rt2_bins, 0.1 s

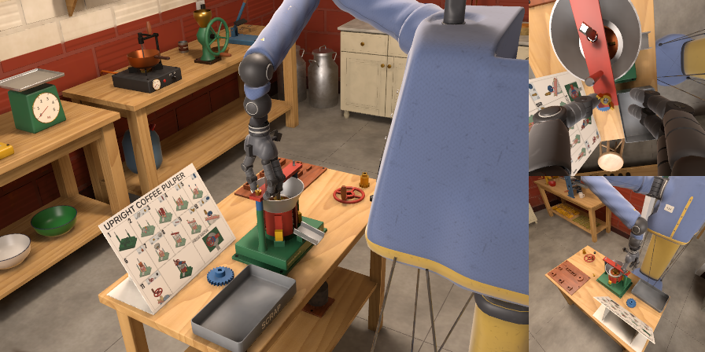R 578 -90 269, 1 1 -100, -96 29 0, 48, tips 0 -40 178, 15 31 178, -15 31 178. Base. Camera -177 1094 1057, 47 -75 -47, -86 -50 -6

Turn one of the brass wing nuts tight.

0 128 128 128 128 128 128 199 128 131 127 128 128 128 128 128 128 128 128 128
